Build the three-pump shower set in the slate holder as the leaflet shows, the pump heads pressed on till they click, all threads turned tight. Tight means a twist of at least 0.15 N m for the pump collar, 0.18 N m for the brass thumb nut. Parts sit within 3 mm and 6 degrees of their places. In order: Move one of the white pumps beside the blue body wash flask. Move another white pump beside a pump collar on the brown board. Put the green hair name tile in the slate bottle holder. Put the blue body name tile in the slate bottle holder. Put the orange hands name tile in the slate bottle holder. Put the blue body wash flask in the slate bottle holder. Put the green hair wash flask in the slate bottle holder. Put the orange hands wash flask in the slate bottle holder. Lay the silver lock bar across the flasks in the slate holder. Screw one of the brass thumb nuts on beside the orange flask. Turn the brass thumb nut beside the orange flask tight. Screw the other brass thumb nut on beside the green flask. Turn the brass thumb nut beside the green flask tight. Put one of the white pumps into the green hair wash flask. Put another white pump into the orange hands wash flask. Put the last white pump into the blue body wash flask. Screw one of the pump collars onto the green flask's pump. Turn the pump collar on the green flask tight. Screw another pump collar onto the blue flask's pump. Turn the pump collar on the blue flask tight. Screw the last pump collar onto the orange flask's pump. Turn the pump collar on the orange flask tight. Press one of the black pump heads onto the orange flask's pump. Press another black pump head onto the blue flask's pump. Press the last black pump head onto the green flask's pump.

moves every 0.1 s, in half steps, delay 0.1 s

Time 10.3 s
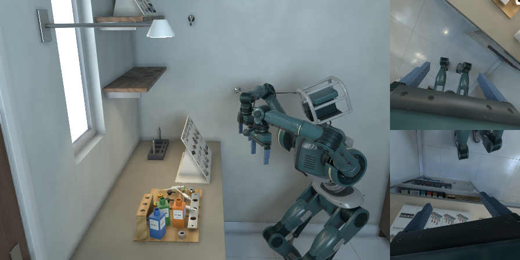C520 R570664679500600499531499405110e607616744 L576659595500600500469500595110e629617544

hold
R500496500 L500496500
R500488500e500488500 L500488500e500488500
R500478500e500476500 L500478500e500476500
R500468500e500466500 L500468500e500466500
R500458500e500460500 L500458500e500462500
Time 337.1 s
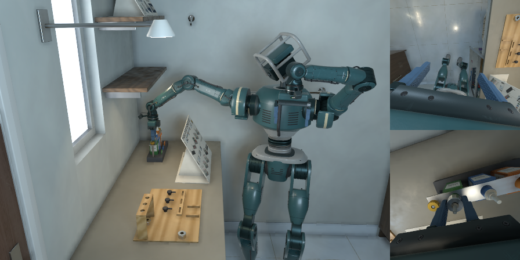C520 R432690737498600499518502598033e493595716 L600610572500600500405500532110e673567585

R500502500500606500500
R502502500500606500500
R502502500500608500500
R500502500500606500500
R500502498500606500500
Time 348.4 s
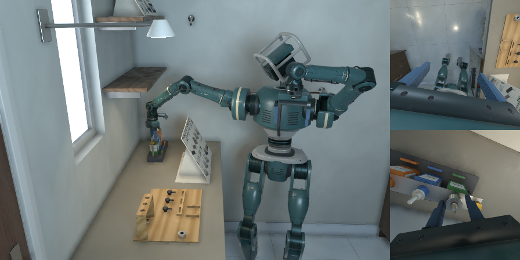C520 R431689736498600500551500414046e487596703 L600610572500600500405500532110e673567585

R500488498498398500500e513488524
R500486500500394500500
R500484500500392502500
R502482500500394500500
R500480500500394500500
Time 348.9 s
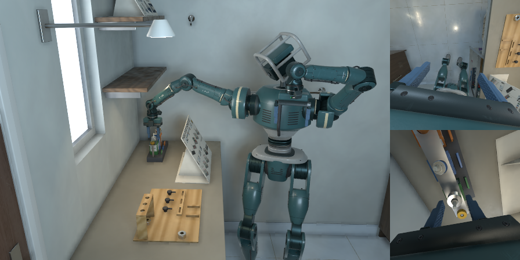C520 R432686736498600499600502490050e490592709 L600610572500600500405500532110e673567585

R500480500500394500500
R502478500500394500500
R505476497500396500500
R512476493500398500500
R527474484500402500500
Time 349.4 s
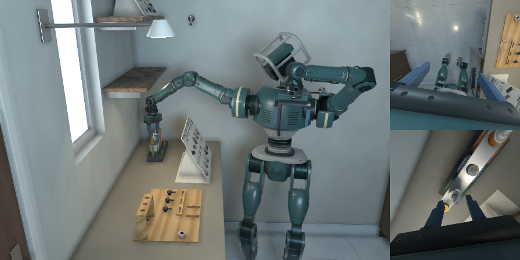C520 R432681736499600499563502578050e494589714 L600610572500600500405500532110e673567585

R544474472500408500500
R553476461500414500500
R551480451498418500500
R537490441498418500500
R519498430498418500500
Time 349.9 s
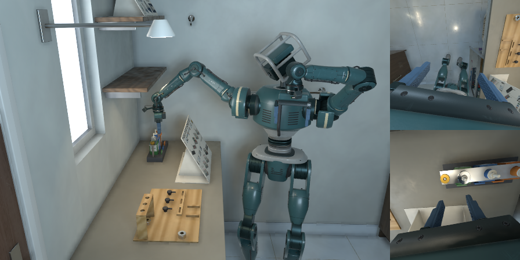C520 R443674728499600499484501599050e504576718 L601610572500600500405500532110e673567585

R504504423499420498500
R499506419499422498500
R499508419498420500500
R499508419498420501500
R497508419500420500500
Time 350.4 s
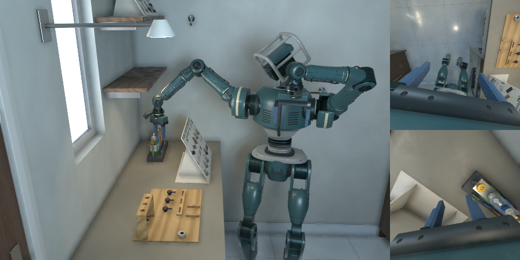C520 R446675707500600498420501560050e504575718 L600610572500600500405500532110e673567585

R497508419500420500500
R497508419498420500500
R498506421498422500500
R499506419500420502500
R497508419500420502500
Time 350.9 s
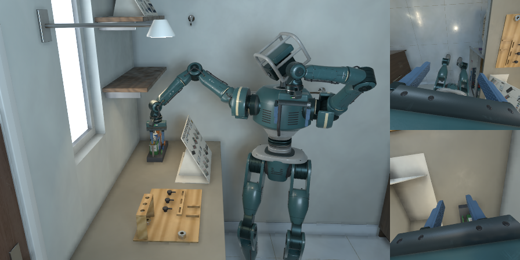C520 R445677685501600499401501489050e499580716 L600610572500600500405500532110e673567585

R497508419500420500500
R497508421500422500500
R498510421498422500500
R501512420498422500500
R500514422498422501500
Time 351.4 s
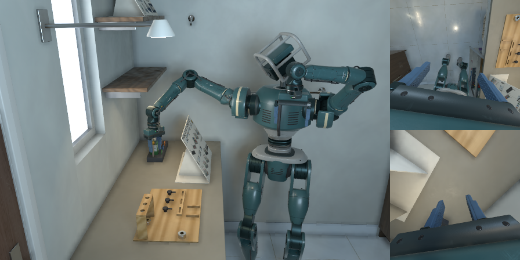C520 R444679664501600499435500424050e492590711 L600610572500600500405500532110e673567585

R500516424500424502500
R501514436500438502500
R501510455500456500500
R500504473500474500500
R500502490
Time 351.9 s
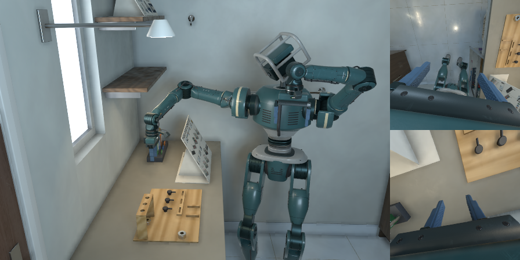C520 R445682646500600499490499400050e485604705 L600610572500600500405500532110e673567585

hold
hold
hold
B502502500
B510506500
B521512500
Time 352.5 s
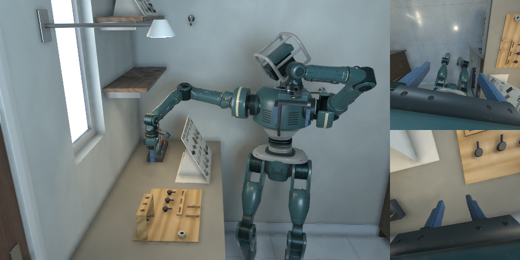C520 R445682644500600499495499400050e485606704 L600610572500600500405500532110e673567585

R501500496500500500500 B533518500
B542524500
B549528500
B554530500
R500500498 B555531500
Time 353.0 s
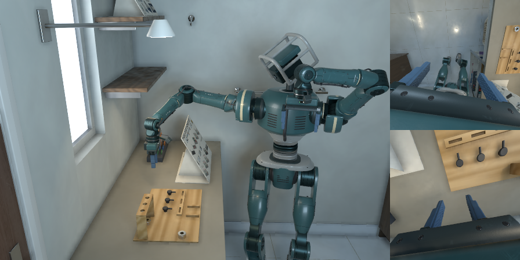C520 R449682624500600498495498400050e489605684 L605610551500600500405501532110e677567564

B555531500
B552530500
B547527500
B539522500
B530517500
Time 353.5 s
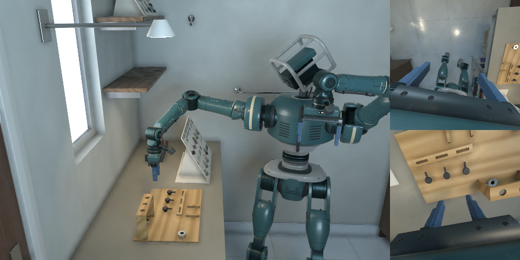C520 R456682591500600499495499400050e496605651 L611610518500600500405500532110e684567532

B520511500
hold
hold
hold
hold
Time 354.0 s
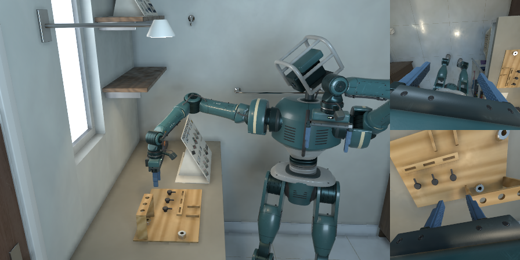C520 R458682581500600499495499400050e498605641 L613610508500600500405500532110e686567522

hold
hold
hold
hold
hold
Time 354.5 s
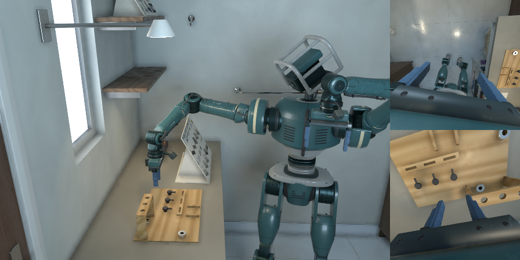C520 R457682582500600499495499400050e498605641 L613610509500600500405500532110e686567522

R510508486
R520516468
R535530443
R548542421
R557550409
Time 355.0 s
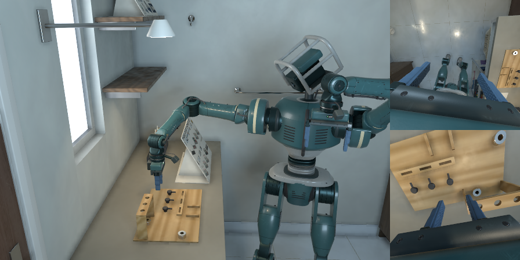C520 R462686575500600499495499400050e496612639 L613610509500600500405500532110e686567522

R560550404
R561550402
R561552402
R560550405
R556546413
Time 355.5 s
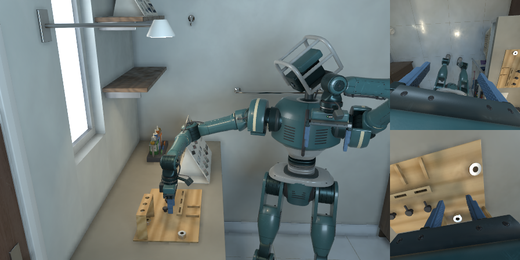C520 R478700549501600499495499400050e496639622 L613610509500600500405500532110e686567522

R543534434
R527522457
R511510480
hold
hold
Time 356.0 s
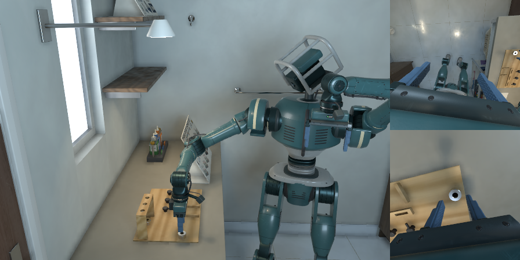C520 R487707534501600499495499400050e501650608 L613610509500600500405500532110e686567522

R502508500
R502516500
R500530500500498500500
R500538500
R500540498
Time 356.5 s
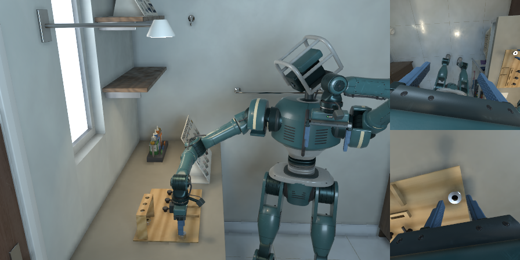C520 R487712534501600499496499400050e501651608 L613610509500600500405500532110e686567522

R500534500
R502524500
R500512500500500500460
R500504500498500500460
R500500500498500500460
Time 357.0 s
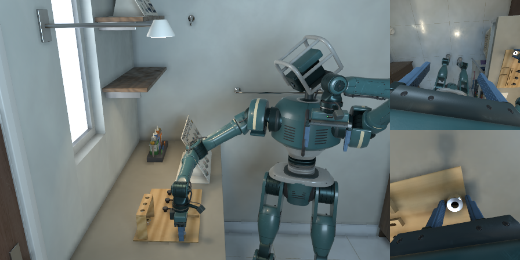C520 R488719533501600499496499400041e503653607 L613610509500600500405500532110e686567522

R500500500500500500464
hold
hold
R500498500
R499490504
R497480512500502500500
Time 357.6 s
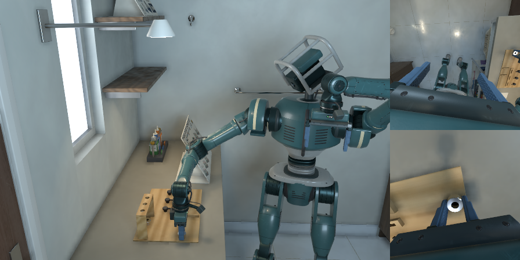C520 R488719534501600499496499400032e503653607 L613610509500600500405500532110e686567522

R492460535500504500500
R486442558500506500500
R480430584500510500500
R476424599500510500500
R475420605500510498500
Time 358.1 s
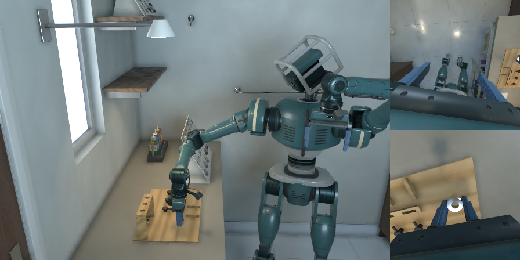C520 R485707545500600498491498400032e498643620 L613610509500600500405500532110e686567522

R477418605500510498500
R478418606500510498500
R478420606502512499500e530324555
R477420605502512499500e547354551
R474420607500510498500e559384553
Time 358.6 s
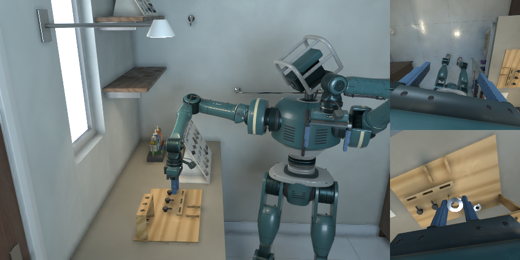C520 R479685574500600498481498402032e498602641 L613610509500600500405500532110e686567522

R474430609500512498500
R473444613500512500500
R471466619502512500500
R472484623502512500500
R472496625500512500500
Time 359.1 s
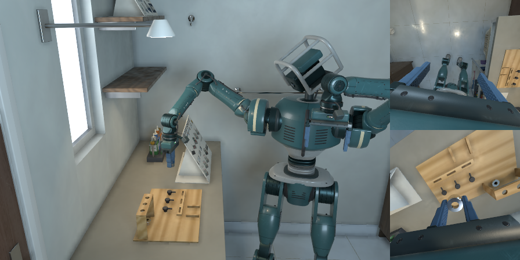C520 R472669603500600498471498404032e514580655 L613610509500600500405500532110e686567522

R469500626500514500500
R469502628502514499500
R471504627502512499500
R471508627502512500500
R471512627502514500500
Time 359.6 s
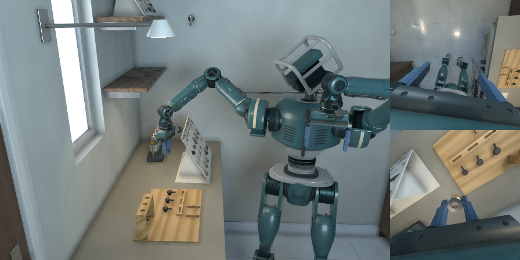C520 R464669637500600498459498409032e524579666 L613610509500600500405500532110e686567522

R470512622502514500500
R473512613502512500500
R481510586500508500500
R488508557500504500500
R494502525502502500500
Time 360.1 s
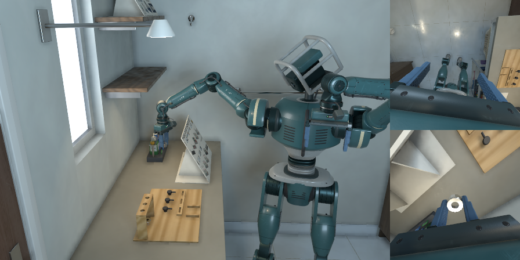C520 R457673668500600498450498414032e525586672 L613610509500600500405500532110e686567522

R496500507
hold
hold
B499500500
B495497500
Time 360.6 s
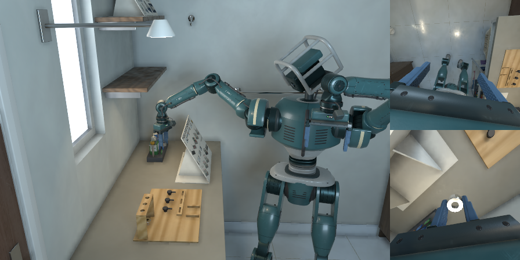C520 R456673672500600499449499414032e524588672 L613610509500600500405500532110e686567522

B486492500
B475487500
B465482500
B457478500
B450474500
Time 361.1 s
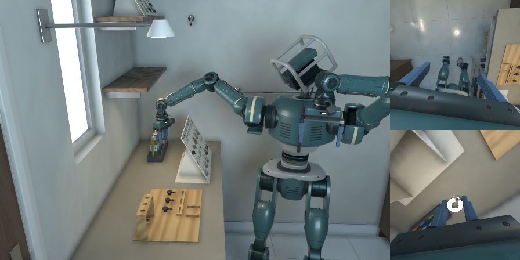C520 R454673685500600499449499414032e523588683 L611610522500600500405500532110e684567533

B445472500
B443470500
B442469500
B442470500
B444472500
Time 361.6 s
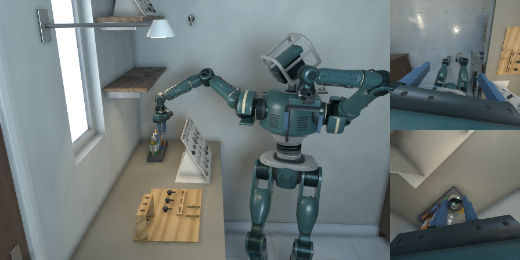C520 R448673718500600499449499414032e517588715 L605610556500600500405500532110e678567565

R502500500 B449474499
B456477499
B464481500
B472485501
B482490500
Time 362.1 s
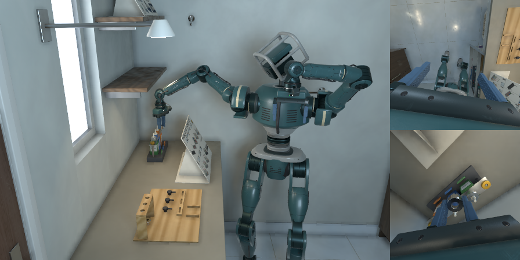C520 R444673746500600498449498414032e513588744 L601610583500600500405501532110e674567594

hold
hold
hold
hold
hold
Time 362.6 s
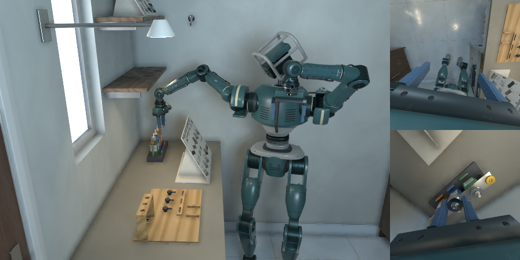C520 R443673749500600499449499414032e512588749 L600610586500600500405500532110e673567599

hold
hold
hold
hold
R490504506
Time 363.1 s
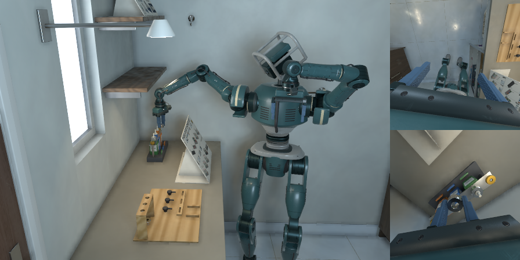C520 R443673749500600499449499414032e512588749 L600610586500600500405500532110e673567599

R478510513
R464516520
R455518526
R459516523500500502500
R471512518
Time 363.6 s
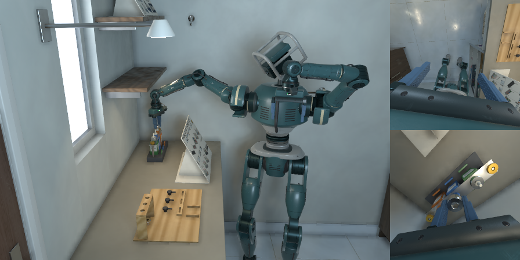C520 R435676754500600498449498414032e506594747 L600610586500600500405500532110e673567599

R486510509
R495510503
R498516500
R500524500
R500528500
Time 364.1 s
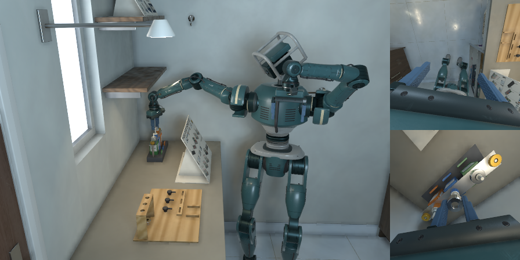C520 R432680755499600498449498414032e503599746 L600610586500600500405500532110e673567599

R500526500
R500518500
R500512500
hold
R500502500
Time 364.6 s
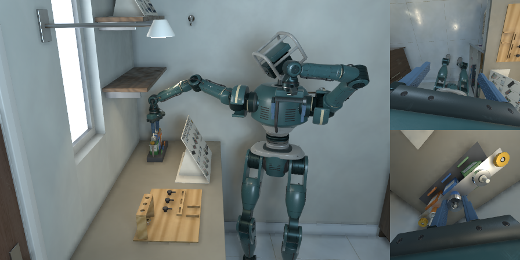C520 R432685755499600498449498414032e501602745 L600610586500600500405500532110e673567599

hold
hold
Re504508507
Re511514513
Re516526520
R500498500e514530520
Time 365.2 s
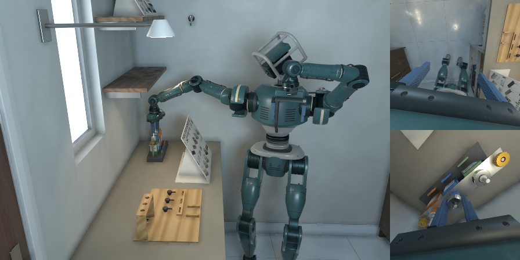C520 R432686755499600498449498414032e502604747 L600610586500600500405500532110e673567599

Re512532517
Re513534515
Re511536513
R498500500e510540511
R498498501502502500500e508536510
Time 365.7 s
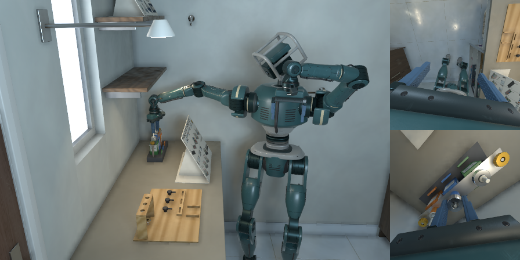C520 R433686755499600498449498414032e506613751 L600610586500600500405500532110e673567599

hold
R502500500500500500500
hold
R500500500
hold
R500502500501500502500
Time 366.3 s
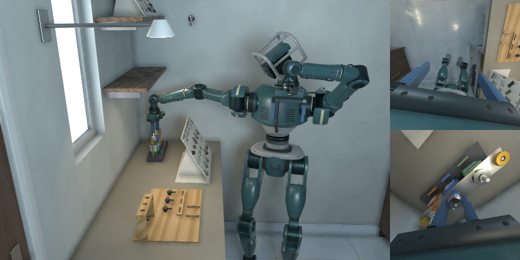C520 R432685756499600498448498414032e507617753 L600610586500600500405500532110e673567599

R500504498506500510500
R502504499510500519500
R502506499513500522500
R503506497512500519500
R500508498
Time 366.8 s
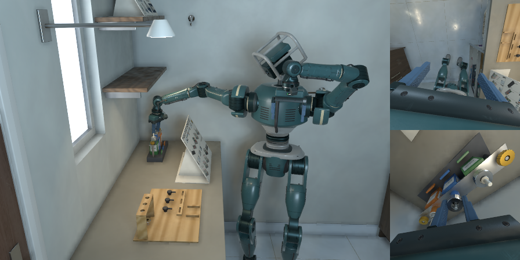C520 R433687755486599507448498414032e512615757 L600610586500600500405500532110e673567599

hold
R496504501498498500500
R496504501497498495500
R498504501491500486500
R498506501489502479500
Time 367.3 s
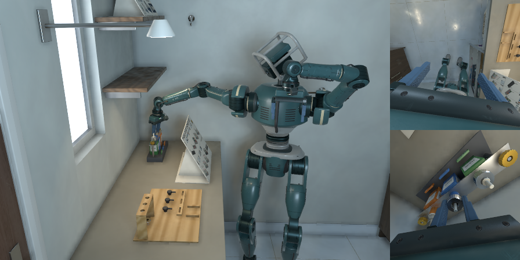C520 R433688755487599506449498414032e513615758 L600610586500600500405500532110e673567599

R498506501488500481500
R498504500493500488500
R500504500498500493500
R500504498499500498500
hold
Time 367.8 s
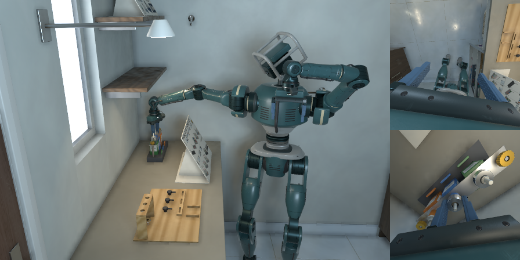C520 R433689755500600498449498414032e506618752 L600610586500600500405500532110e673567599

R500500500
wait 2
R500500500500500500504
R500502500
R498504500
R498506500500504500500
R498506500500526500500
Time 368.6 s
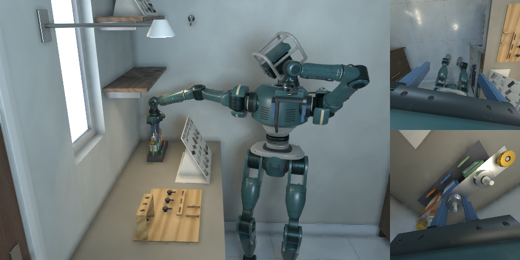C520 R433689755500600498448498414032e506618752 L601610586500600500405500532110e673567599

R498506500500554500500e502506500
R498506500500580500500
R498506500500596502500
R498506500500602500500
R498506500500604500500
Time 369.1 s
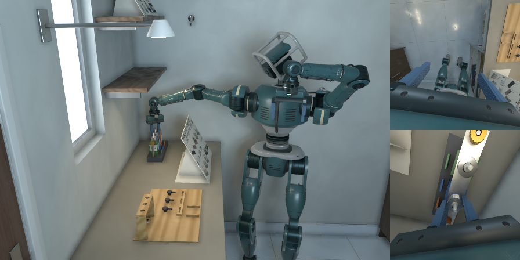C520 R433689755499600498408499462032e506618752 L601610586500600500405500532110e673567599

R498504500500606500500e501498502
R498504500500606502500
R498504500500604502500
R498504500500604500500
R498504500500606500500e498500500
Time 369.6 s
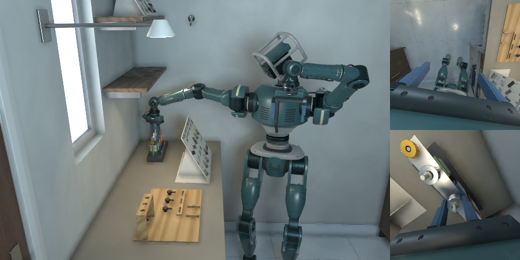C520 R433689755499600499416500554032e506616751 L600610586500600500405500532110e673567599

R498504500500606500500
R498504500500604500500
R498504500500604500500
R498504500500604500500
R499504498500604500500
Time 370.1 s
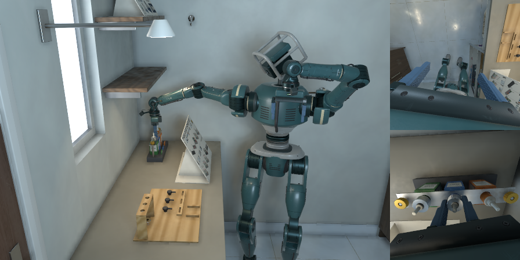C520 R432689755499600499497501600032e505615751 L600610586500600500405500532110e673567599

R499504498500604500500e499498498
R499504498500604500500
R498504500500604500500
R498504500500604500500
R499504498500604502500
